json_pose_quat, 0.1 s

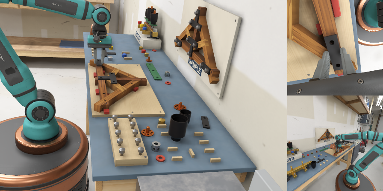R 340 -34 57, 0 0 -100, -98 22 0, 23. Base. Camera -61 -1352 560, 41 80 -44, 91 -40 10
{"arm": {"position": [0.340, -0.034, 0.057], "rotation": [0.001, -0.625, 0.781, -0.001], "gripper": 0.023}, "base": [0.000, 0.000, 0.000]}

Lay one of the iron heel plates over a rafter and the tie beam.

{"arm": {"position": [0.340, -0.034, 0.053], "gripper": 0.000}}
